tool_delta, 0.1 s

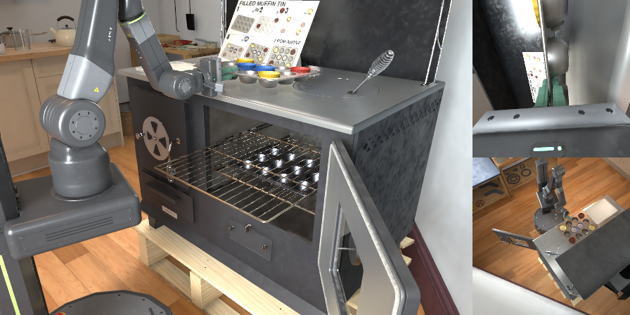R -10 230 1198, 69 -2 72, 2 100 2, 6. Base. Camera 1294, 0 40 91, 100 0 0

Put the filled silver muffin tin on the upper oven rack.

R500497500504500500494 B500500500
